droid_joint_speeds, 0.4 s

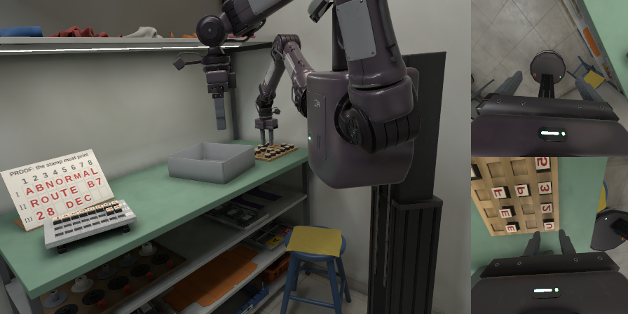R joints -9 131 -74 82 -5 48 -128, 164 -741 91, 0 1 -100, -70 72 0, 38. L joints 166 9 -124 105 -49 67 -172, 375 7 344, 0 0 -100, 0 -100 0, 110. Torso joints 668. Base. Camera 365 792 469, -2 -96 -27, -100 5 -8

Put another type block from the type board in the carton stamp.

[-0.10, -0.28, 0.07, -0.08, 0.02, -0.22, 0.01, 0.66, 0.00, 0.01, 0.00, 0.01, 0.00, 0.00, 0.00, 0.00, 0.000, 0.000, 0.000, 0.000]
